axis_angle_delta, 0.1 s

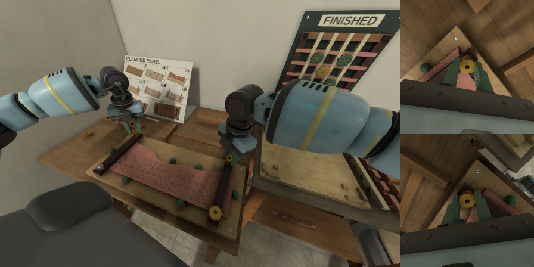R 513 86 871, 0 1 -100, -55 -84 -1, 28. L 460 483 873, -1 0 -100, 71 -70 -1, 28. Base. Head 29 41. Camera 215 40 1231, 66 36 -66, 48 -88 0

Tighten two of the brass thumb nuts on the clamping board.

right position: -0.1 0.0 0.0; rotation: -0.01 0.02 -1.00 28.5; gripper: 0.0
left position: 0.0 0.1 0.0; rotation: -0.01 0.02 -1.00 29.0; gripper: 0.0
base: 0.0 0.0 0.0
